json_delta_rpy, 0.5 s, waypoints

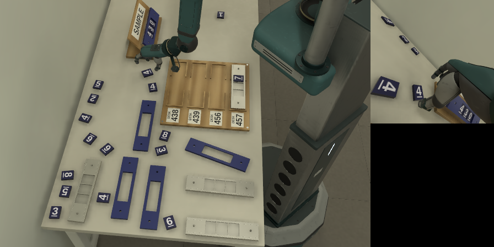R 545 299 830, 30 6 -95, 75 60 28, 43, tips 15 6 125, 15 87 126, 7 43 74. Base. Camera -414 884 1989, 45 -37 -81, -63 -78 0

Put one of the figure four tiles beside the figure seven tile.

{"arm": {"position": {"x": -2.3, "y": 2.2, "z": -10.4}, "rotation": {"roll": -31.0, "pitch": -8.7, "yaw": 30.4}, "thumb": {"thumb_x": 0.0, "thumb_y": 0.1, "thumb_z": 0.0}, "index": {"index_x": 0.0, "index_y": 0.6, "index_z": 0.2}, "middle": {"middle_x": 0.0, "middle_y": 0.0, "middle_z": -0.6}}, "base": {"forward": 0.3, "left": 0.0, "turn_left": 0.0}}
